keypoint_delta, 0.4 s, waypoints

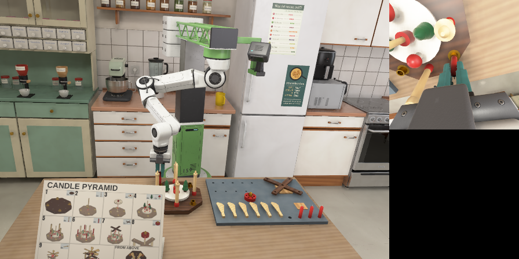R -124 739 1286, 0 100 0, -100 0 0, 13. Base. Camera 834, 2 36 93, 100 -6 0

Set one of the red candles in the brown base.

R501518501487500500512500500 B500500500
